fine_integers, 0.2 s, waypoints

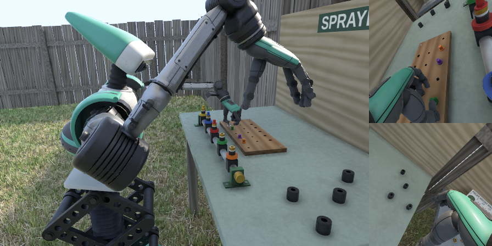R 453 -397 356, 1 0 -100, 100 0 1, 96, tips 15 -12 123, 21 106 124, 4 106 125, -13 107 122, -28 104 102. L 588 349 50, 1 -1 -100, -55 84 -1, 17, tips 17 -24 106, 17 -69 107, 6 -43 74, -10 -40 66, -22 -39 59. Base. Camera 217 -890 485, 9 95 -31, 99 -11 -5
45284,-39734,35596,22149,22173,35,9600,1495,-1207,12305,2111,10567,12423,395,10634,12532,-1255,10671,12162,-2815,10437,10222,58804,34936,5000,-8968,30079,-218,1749,1657,-2395,10611,1732,-6945,10735,649,-4342,7425,-1017,-4035,6595,-2179,-3905,5931,0,0,0

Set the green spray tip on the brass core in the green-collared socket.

45281,-39736,35582,22212,22228,0,9600,1492,-1200,12307,2112,10562,12425,393,10631,12533,-1256,10666,12164,-2815,10434,10224,59672,36075,4659,-8994,30025,-101,1762,1652,-2389,10610,1734,-6951,10731,650,-4344,7436,-1026,-3991,6559,-2152,-3896,5926,65,71,6
